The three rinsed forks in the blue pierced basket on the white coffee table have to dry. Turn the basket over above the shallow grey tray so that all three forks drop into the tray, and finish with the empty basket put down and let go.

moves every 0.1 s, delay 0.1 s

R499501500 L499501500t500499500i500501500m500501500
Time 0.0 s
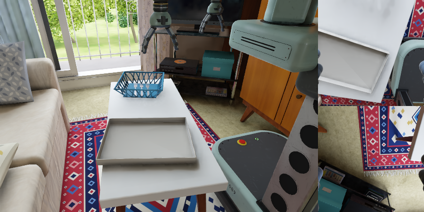C531 R577554575500600500405500470126t500425646i512574647m488574647e589493554 L497556475500600500595500530126t500575645i512426647m488426647e516495461

L500499506501501502500t500488500i500512500m500512500
L502494515502502504500i500512500m500512500
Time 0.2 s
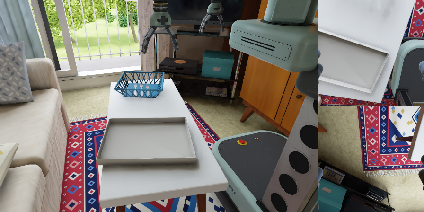C531 R577554575500600500405500470126t500425646i512574647m488574647e589493554 L497556475500600500595500530126t500574646i512427647m488427647e516495461

L505487529503505509500t500490500i500511500m500511500
L507480543504507513500t500493500i500511500m500511500
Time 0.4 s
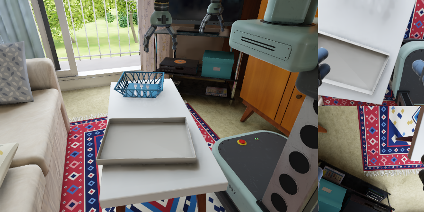C531 R577554575500600500405500470126t500425646i512574647m488574647e589493554 L498555478497600501596502529110t500564646i512437647m488437647e517495462

L509475553505509516500t500494500i500511500m500511500
L510472559506510518500t500494500i500511500m500511500
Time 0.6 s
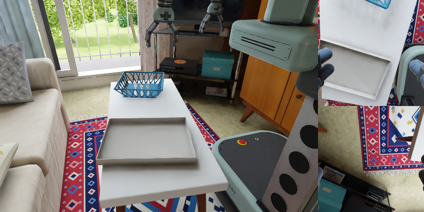C531 R577554576500600500405500470126t500425646i512574647m488574647e589493554 L499551485490599504596509525099t500560646i512444647m488444647e521493466

L510471560506510518500t500494500i500511500m500511500
L510472561506510519500t500493500i500511500m500511500
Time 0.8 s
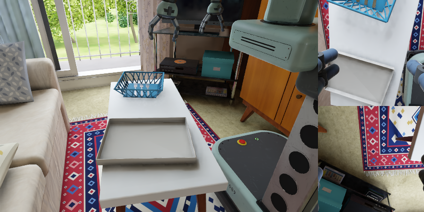C531 R577554576500600500405500470126t500425646i512574647m488574647e589493554 L500546494480598507596518520089t500556646i512450647m488450647e527490471

L510472560505509519500t500492500i500511500m500511500
L510472560505509519500t500491500i500512500m500512500
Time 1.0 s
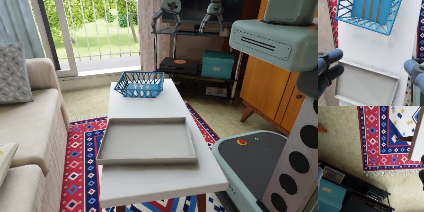C531 R577554576500600500405500470126t500425646i512574647m488574647e589493554 L502542504471595512595528515078t500552646i512457647m488457647e532487477

L510472560504509519500t500491500i500512500m500512500
L510472561503509520500t500491500i500511500m500511500
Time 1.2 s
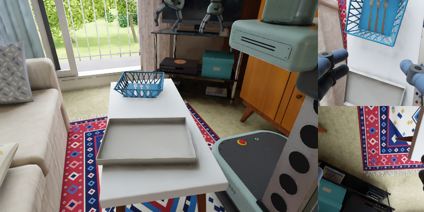C531 R577554576500600500405500470126t500425646i512574647m488574647e589493554 L504537514461591515592537512066t500547646i512464647m488464647e538485483

L510472561503509520500t500491500i500506500m500506500
L510472561503509520500t500489499i500504499m500504499
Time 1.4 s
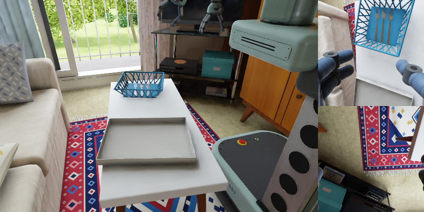C531 R577554576500600500405500470126t500425646i512574647m488574647e589493554 L505532524452586519588547508054t500541646i512470647m488470647e543483489

L509475554502508518500t500488499
L507480545502506515500t500492498i500508498m500508498
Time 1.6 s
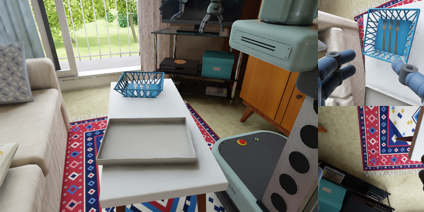C531 R577554576500600500405500470126t500425646i512574647m488574647e589493554 L507527534444580523582556504045t500535646i512472647m488472647e548482495

L505487530501504510500t500496500i500500501m500500501
L502493517501502506500t500492498i500506499m500506499
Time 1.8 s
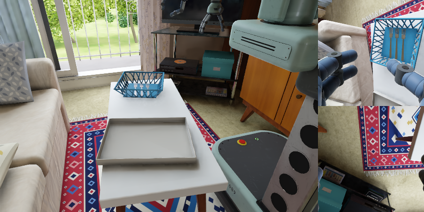C531 R577554576500600500405500470126t500425646i512574647m488574647e589493554 L508523541439575525578563502036t500529645i512476646m488476646e552481501

Lt500499501i500497501m500497501
Lt500501501
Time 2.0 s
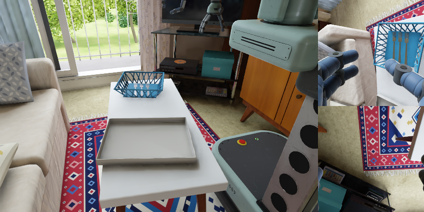C531 R577554576500600500405500470126t500425646i512574647m488574647e589493554 L509522544437573526576565502032t500526644i512477646m488477646e554481504

hold
hold
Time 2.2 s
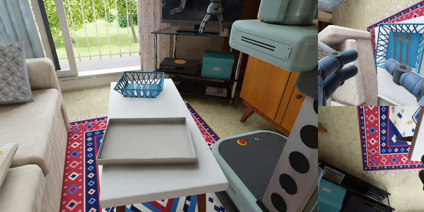C531 R577554576500600500405500470126t500425646i512574647m488574647e589493554 L509522544436572526575566502037t500528646i512474647m488474647e554481504

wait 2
L498503499
hold
L498503499
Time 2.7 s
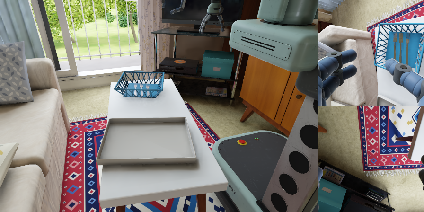C531 R577554576500600500405500470126t500425646i512574647m488574647e589493554 L508522544436572526575566502038t500528646i512473647m488473647e554481504

L498502499
hold
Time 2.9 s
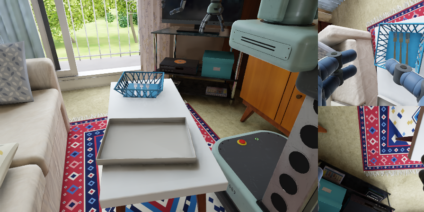C531 R577554576500600500405500470126t500425646i512574647m488574647e589493554 L508522544436572526575566502038t500528646i512473647m488473647e554482504

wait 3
R499502499 L499503499
R499506499e509504502 L499506499e509502503
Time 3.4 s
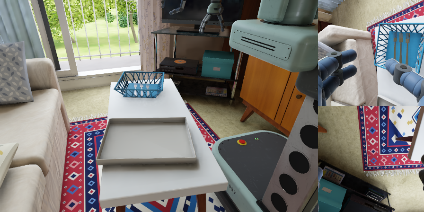C531 R577554576500600500405500470126t500425646i512574647m488574647e589493554 L508522544436572526575566502038t500528646i512473647m488473647e554482504

R499510499e509508502 L499511500e509507503
R499515500e510513502 L499515500e509512503
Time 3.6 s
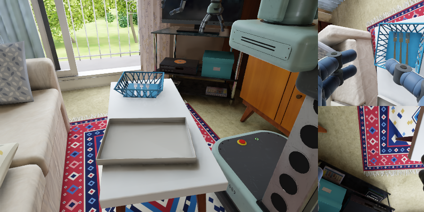C531 R577555575500600500405500470126t500425646i512574647m488574647e589494554 L508523544436572526575566502038t500528646i512473647m488473647e554482504

R500519500e510518503 L499520500e509516503
R500524500e510522503 L499524500e509520503
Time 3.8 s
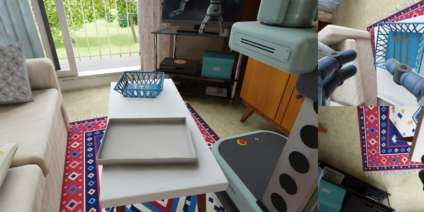C531 R577557575500600500405500470126t500425646i512574647m488574647e589496554 L508525544436572526575566502038t500528646i512473647m488473647e554484504

R500528499e510526502 L499528499e509524503
R499533499e509530502 L499533500e509528503
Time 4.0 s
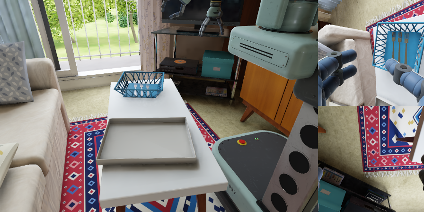C531 R577560575500600500405500470126t500425646i512574647m488574647e589499554 L508528544436572526575566502038t500528646i512473647m488473647e554488504

R499533500e509530502 L499533499e509528502
R499529500e509526503 L499529500e509525503
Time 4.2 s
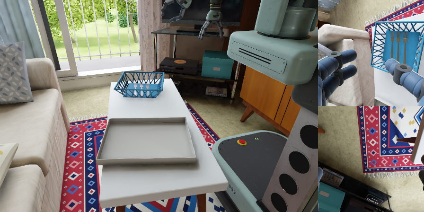C531 R577565575500600500405500470126t500425646i512574647m488574647e589504554 L508533544436572526575566502038t500528646i512473647m488473647e554492504

R499528500e509525503 L499528499e509524502
R500526499e509524502 L500526500e509522503
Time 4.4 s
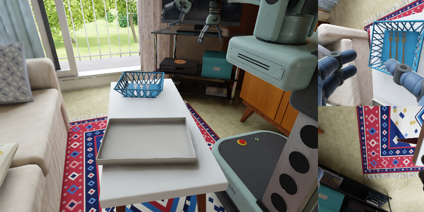C531 R577570575500600500405500470126t500425646i512574647m488574647e589509554 L508538544436572526575566502038t500528646i512473647m488473647e554497504

R500525499e509523502 L500526499e509522503
R500524500e509522502 L499525500e508521503
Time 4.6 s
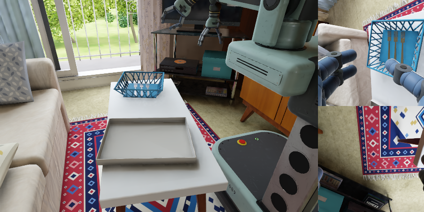C531 R577574575500600500405500470126t500425646i512574647m488574647e589513554 L508542544436572526575566502038t500528646i512473647m488473647e554501504

R499522500e508521503 L499523499e508520503
R499525500e508523503 L499525500e508522503
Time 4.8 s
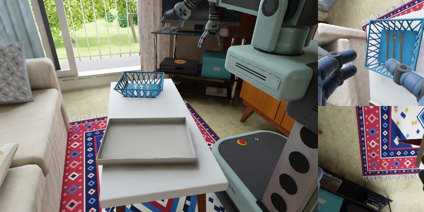C531 R577578575500600500405500470126t500425646i512574647m488574647e589517554 L508546544436572526575566502038t500528646i512473647m488473647e554505504

R499527500e508526502 L499527499e508524502
R499530499e508528502 L499530500e508526503
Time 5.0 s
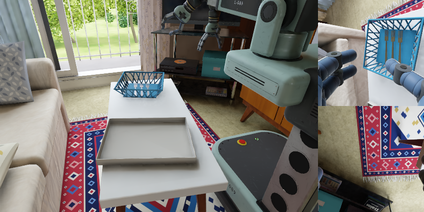C531 R577582575500600500405500470126t500425646i512574647m488574647e589521554 L508550544436572526575566502038t500528646i512473647m488473647e554509504

R499529500e508527502 L499530500e508526502
R500528500e508527502 L499529500e508525503
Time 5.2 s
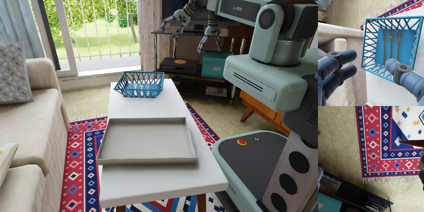C531 R577586575500600500405500470126t500425646i512574647m488574647e589525554 L508554544436572526575566502038t500528646i512473647m488473647e554513504

R500529500e508527502 L499529500e508526502
R500531500e508529502 L499531499e508527502
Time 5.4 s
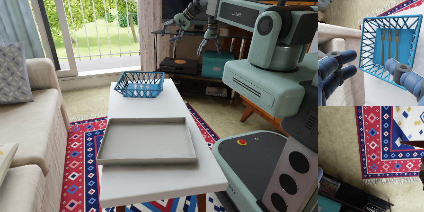C531 R577591575500600500405500470126t500425646i512574647m488574647e589530554 L508559544436572526575566502038t500528646i512473647m488473647e554518504

R499530499e508528502 L499530499e508526502
R499529499e508527502 L499529499e508525502
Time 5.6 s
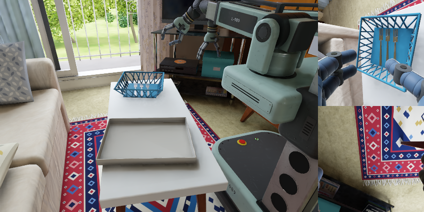C531 R577596575500600500405500470126t500425646i512574647m488574647e590534555 L508564544436572526575566502038t500528646i512473647m488473647e554523504

R499528499e508526502 L499528500e508524502
R499527500e508526502 L499528500e507524503
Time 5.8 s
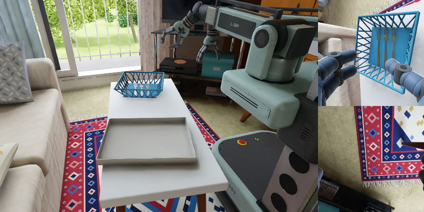C531 R577600575500600500405500470126t500425646i512574647m488574647e590539554 L508568544436572526575566502038t500528646i512473647m488473647e554527504

R500529500e508527502 L500529500e507525503
R500526500e508525502 L500527500e507523502
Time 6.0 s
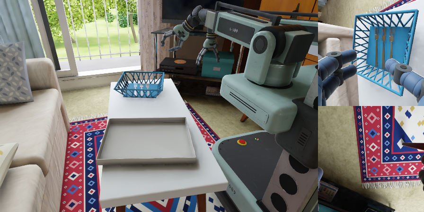C531 R577605575500600500405500470126t500425646i512574647m488574647e590543554 L508573544436572526575566502038t500528646i512473647m488473647e554532504

R500528500e508526502 L500528500e507524502
R499526500e507525502 L499527499e507523502
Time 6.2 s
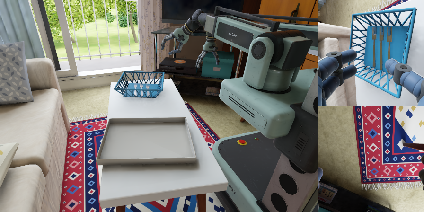C531 R577609575500600500405500470126t500425646i512574647m488574647e590548554 L508577544436572526575566502038t500528646i512473647m488473647e554536504

R499528500e507526502 L499528499e507524502
R499527500e507525502 L499527499e507523502
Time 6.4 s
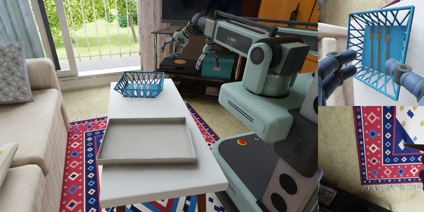C531 R577613575500600500405500470126t500425646i512574647m488574647e590552555 L508581544436572526575566502038t500528646i512473647m488473647e554540504

R500526499e507524502 L499526500e507522502
R500525499e507524502 L499526500e507522502
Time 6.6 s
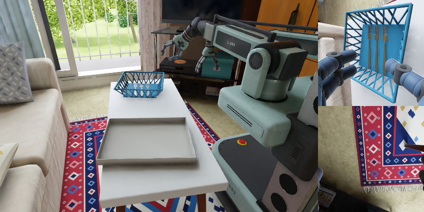C531 R577618575500600500405500470126t500425646i512574647m488574647e590556555 L508586544436572526575566502038t500528646i512473647m488473647e554544504

R500527499e507526502 L499528500e507524502
R499529500e507528502 L499530500e507526502
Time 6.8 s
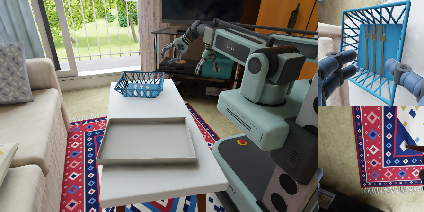C531 R577622575500600500405500470126t500425646i512574647m488574647e590560554 L508590544436572526575566502038t500528646i512473647m488473647e554548504

R499531500e507529502 L499531500e507527502
R499530500e507528502 L500530500e507526502
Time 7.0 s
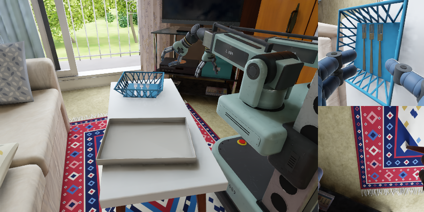C531 R577626575500600500405500470126t500425646i512574647m488574647e590565554 L508594544436572526575566502038t500528646i512473647m488473647e554553504

R500528500e507526502 L500528499e507525502
R500527500e507526502 L500528499e507524502
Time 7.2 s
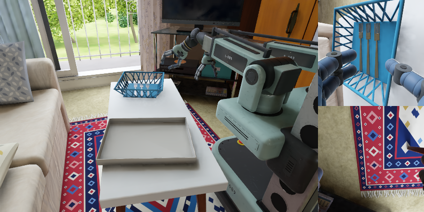C531 R577631575500600500405500470126t500425646i512574647m488574647e590570555 L508599544436572526575566502038t500528646i512473647m488473647e554558504

R500526500e507524502 L499526499e506523502
R500523500e506522502 L499523500e506520502
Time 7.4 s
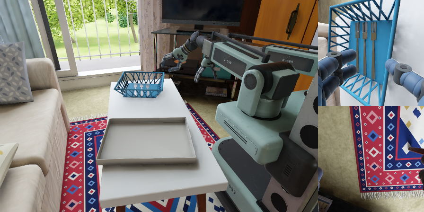C531 R577635575500600500405500470126t500425646i512574647m488574647e590574555 L508603544436572526575566502038t500528646i512473647m488473647e554562504

R500519500e506518502 L499519500e506517502
R499514500 L499515500
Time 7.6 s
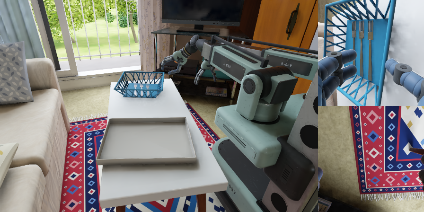C531 R577639575500600500405500470126t500425646i512574647m488574647e590578555 L508607544436572526575566502038t500528646i512473647m488473647e554566504

R499509500
hold
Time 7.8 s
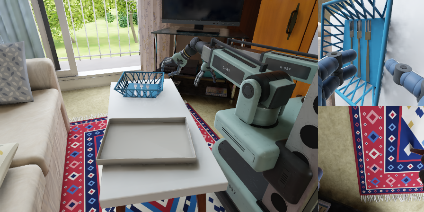C531 R577642575500600500405500470126t500425646i512574647m488574647e590581555 L508609544436572526575566502038t500528646i512473647m488473647e554569504

hold
hold
